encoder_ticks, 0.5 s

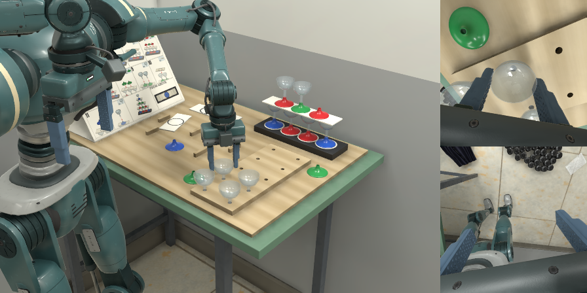R joints -10 126 36 122 -49 88 -134, 319 -267 415, 0 0 -100, 0 -100 0, 110. L joints 80 67 -111 123 -112 67 4, 335 278 74, 1 0 -100, 84 55 1, 55. Torso joints 502. Base. Camera 804 -887 807, -33 81 -48, 93 37 -1
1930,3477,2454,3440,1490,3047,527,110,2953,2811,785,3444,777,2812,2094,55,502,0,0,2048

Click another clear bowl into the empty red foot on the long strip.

1930,3478,2454,3440,1490,3047,527,110,3016,2872,832,3430,872,2872,1985,44,502,0,0,2048
